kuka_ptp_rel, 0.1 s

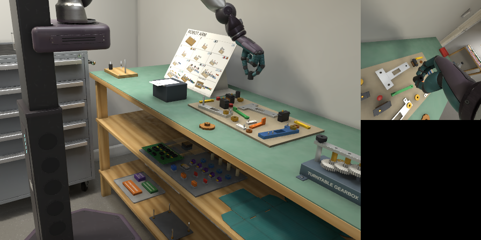R joints 6 60 -30 82 8 13 34, 611 -312 1029, 0 0 -100, 54 -84 0, 13, tips 15 32 124, 23 60 125, 6 61 126, -10 43 56, -22 42 51. Torso joints 878. Base. Camera -315 -1199 1301, 53 77 -36, 83 -55 4

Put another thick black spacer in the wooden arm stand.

PTP_REL {A1 -1.85, A2 -1.53, A3 0.77, A4 3.01, A5 -0.51, A6 -2.04, A7 -0.67}
GRIP(0.4)
